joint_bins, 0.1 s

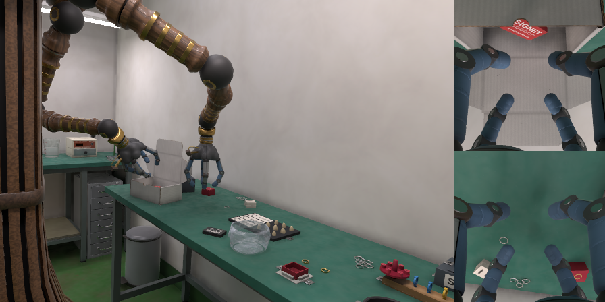R joints 24 64 -111 85 64 -69 4, 616 -19 937, -1 0 -100, 39 92 0, 75, tips 0 -47 179, 47 0 179, 0 47 179, -47 0 179. L joints -55 -35 7 124 -44 -76 33, 425 199 976, 70 29 -65, -70 48 -53, 75, tips 0 47 179, 46 0 179, 0 -47 179, -47 0 179. Torso joints 619. Base. Camera -51 -1320 1270, 51 85 -12, 86 -51 6

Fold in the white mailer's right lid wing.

118 127 134 111 133 129 119 97 128 128 128 128 128 128 128 128 128 128 128 128 128 128 128 128 128 128 128 97 128 128 128 128 128 128 128 128 128 128 128 128 128 128 128 128
